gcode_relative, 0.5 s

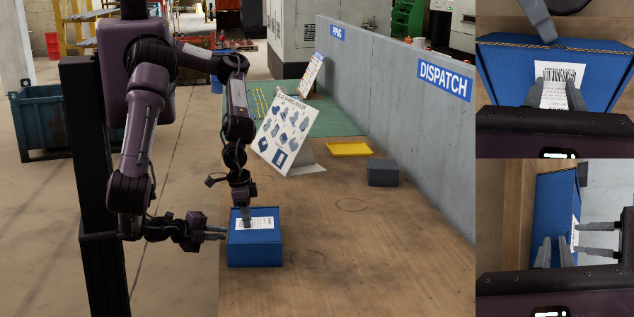R 240 -98 56, 92 22 -31, 31 7 95, 12. L 318 -103 89, 14 -4 -99, 29 96 0, 36. Base. Camera 0 -1389 759, 21 92 -34, 97 -24 -4

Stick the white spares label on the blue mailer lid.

T1 G91 G1 X0.0 Y0.0 Z0.0 A0.0 B0.0 C0.0 S12.2
T2 G91 G1 X-13.4 Y4.9 Z-0.2
